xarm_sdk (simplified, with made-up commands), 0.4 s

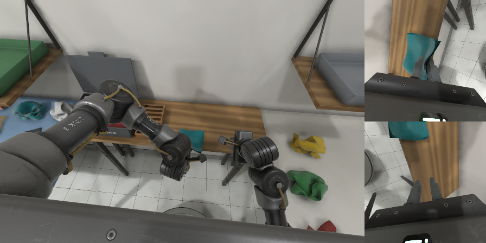R 447 -170 98, 56 9 -82, 83 0 56, 24. L 445 7 22, 70 -23 -68, -70 0 -72, 14. Base. Head 6 54. Camera 122 7 679, 58 6 -81, 10 -99 0
right.set_servo_cartesian([447.1, -169.7, 97.9, 145.8, -4.1, 92.8])
right.set_gripper_position(183)
left.set_servo_cartesian([444.6, 6.6, 22.1, -133.6, -9.1, -99.5])
left.set_gripper_position(111)
base.move(0.0, 0.0, 0.0)
head.move(5.7, 54.5)

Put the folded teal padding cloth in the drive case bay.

right.set_servo_cartesian([447.1, -169.7, 97.8, 145.8, -4.1, 92.7])
left.set_servo_cartesian([439.5, 6.4, 18.4, -133.5, -9.1, -99.5])
left.set_gripper_position(28)
base.move(-0.1, 0.0, 0.0)
